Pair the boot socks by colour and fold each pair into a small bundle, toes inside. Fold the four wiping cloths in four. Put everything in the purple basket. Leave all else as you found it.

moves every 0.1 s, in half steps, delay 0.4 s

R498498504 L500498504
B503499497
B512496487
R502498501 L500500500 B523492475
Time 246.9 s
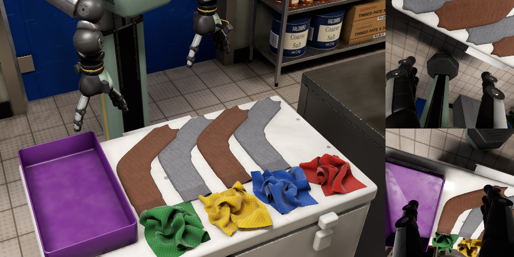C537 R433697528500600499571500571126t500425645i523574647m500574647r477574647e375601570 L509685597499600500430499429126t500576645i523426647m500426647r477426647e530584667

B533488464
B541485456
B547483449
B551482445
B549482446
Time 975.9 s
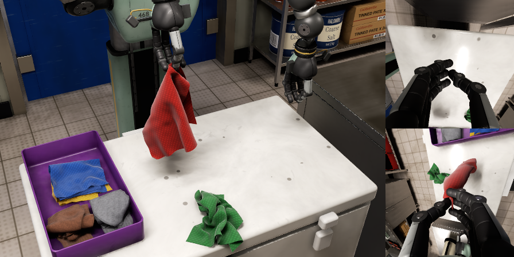C537 R488641504514595472459531586000t500494643i523503644m500512647r477503645e406571544 L577696550500600500542500409000t500506645i523497646m500491647r477496646e590600620

R556500511498486499500 L523494528
R568500511499484497500 L529492535
R568500511497484497500 L528492534
R563500509497484497500e546502503 L525492531
R560500510498482495500e546502503 L522494528
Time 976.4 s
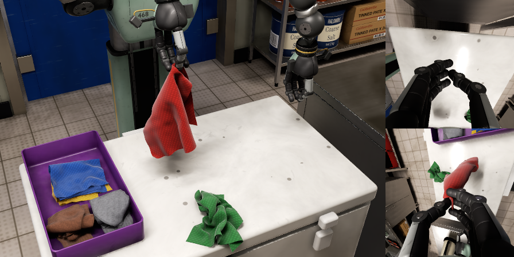C537 R494641504515595472456532584000t500494643i523503644m500512647r477503645e411571544 L579695553500600500542500409000t500506645i523497646m500491647r477496646e591600623

R557502509498484495500 L520494527
R557502507497484497500 L520492525
R555500506499484497500 L519494522
R555502508500484496500 L515496521
R553502508498484495500 L514498518
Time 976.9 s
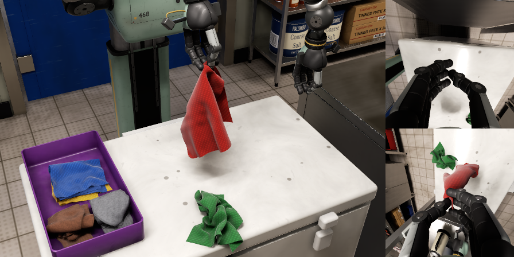C537 R512641507522594473444535575000t500494643i523503644m500512647r477503645e423571545 L587694561500600500542500409000t500506645i523497646m500491647r477496646e595601632

R551502507497484497500 L512496518
R553504508496484499500 L511496515
R557506509498484499500 L509498514
R558508510498484499500 L511498515
R558510510497484497500 L509498514
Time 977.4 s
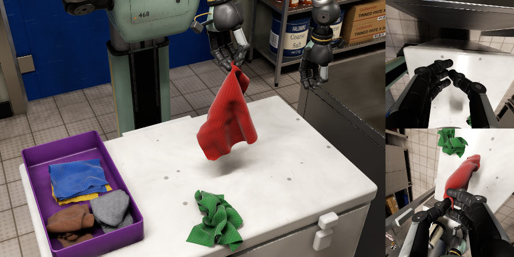C537 R527642508528593475435537567000t500494643i523503644m500512647r477503645e431573545 L591693566500600500542500409000t500506645i523497646m500491647r477496646e596602636

R557510509497484497500 L510498513
R553512508498484499500 L508498512
R545512507498484499500 L506496511e499496504
R538514506496484499500 L505498508
R525516503496486499500 L502498507
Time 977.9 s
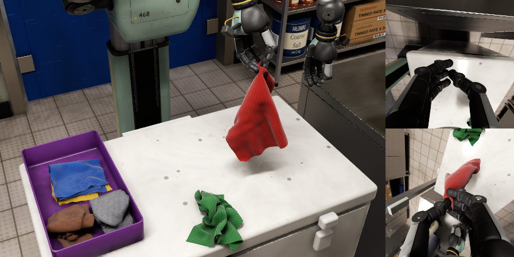C537 R543645510532592478426539555000t500494643i523503644m500512647r477503645e445577547 L595693570500600500542500409000t500506645i523497646m500491647r477496646e598603640

R514518503499486497500
R502520505499490497500
R492524503500494500500 L497496501
R487528506501496503500
R484532509501498503500
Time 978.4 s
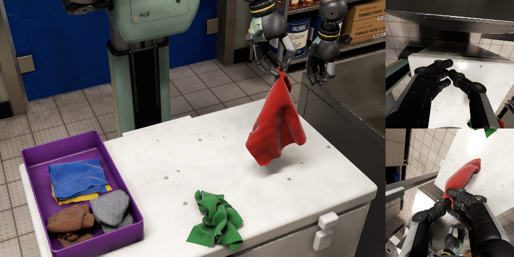C537 R555650512535592481419540542000t500494643i523503644m500512647r477503645e455582548 L597693572500600500542500409000t500506645i523497646m500491647r477496646e598603643

R483534511501498503500e497506490
R480536512501498503500
R479534511501498503500
R475534510
R472532511
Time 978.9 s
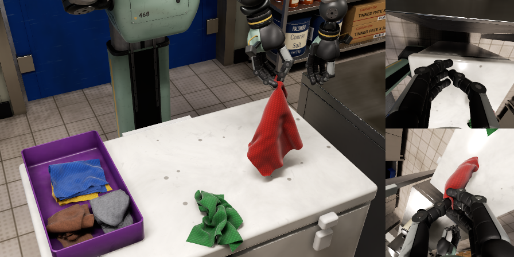C537 R553657513535592483417539540000t500494643i523503644m500512647r477503645e453584546 L597693572500600500542500409000t500506645i523497646m500491647r477496646e598603643

R469532514502500501500
R465532514
R464534516
R462534515499500502500
R459534516501500503500
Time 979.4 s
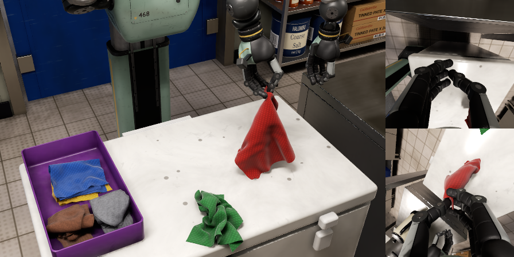C537 R547667515533593484416537539000t500494643i523503644m500512647r477503645e449585542 L597693572500600500542500409000t500506645i523497646m500491647r477496646e598603643

R459532516
R458532514
R457532516501500503500
R457534516
R460532515e482506491
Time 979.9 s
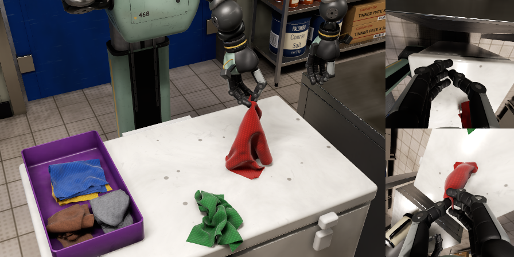C537 R538676519532593485415535539000t500494643i523503644m500512647r477503645e442587537 L597693572500600500542500409000t500506645i523497646m500491647r477496646e598603643

R462532515
R464530516
R463532518
R462532515
R462532515
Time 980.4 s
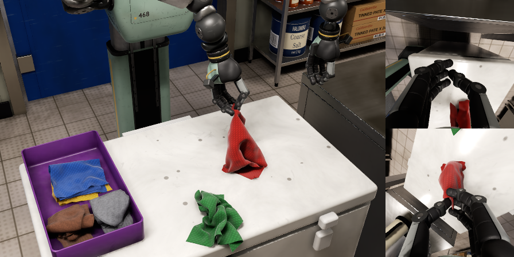C537 R527686523531594485415534540000t500494643i523503644m500512647r477503645e436588533 L597693572500600500542500409000t500506645i523497646m500491647r477496646e598603643

R461534517
R463534518
R461532517
R461530517
R464528516
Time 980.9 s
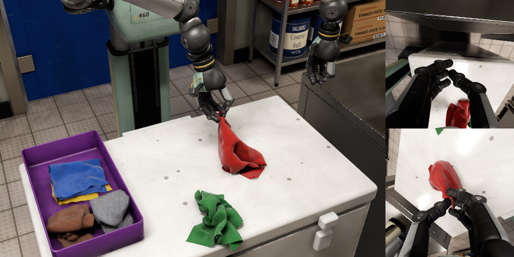C537 R518695527531594485415534540000t500495643i523503644m500512647r477503645e430591530 L597693572500600500542500409000t500506645i523497646m500491647r477496646e598603643

R464528516e490508492
R462528515
R464526516
R464524516
R464522516499500497500
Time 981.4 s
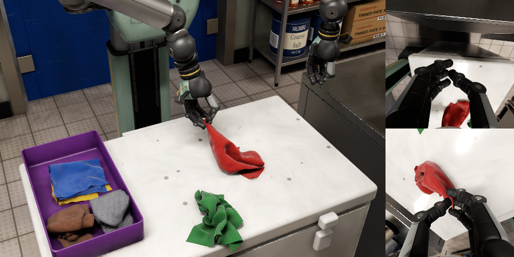C537 R509704531531594485415534540000t500495643i523503644m500512647r477503645e426595526 L597693572500600500542500409000t500506645i523497646m500491647r477496646e598603643

R464522516
R465522514
R465522514e477526487
R465520514499500497500e469540481
R465520514e468536483
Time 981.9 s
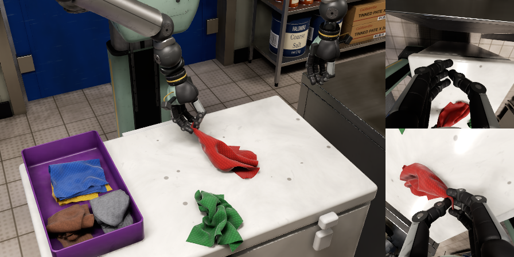C537 R499711535532594485415535539000t500495643i523503644m500512647r477503645e422598524 L597693572500600500542500409000t500506645i523497646m500491647r477496646e598603643

R466518515e472538485
R466516515498500499500e467540485
R469514514
R480508507
R492502503 L497498501
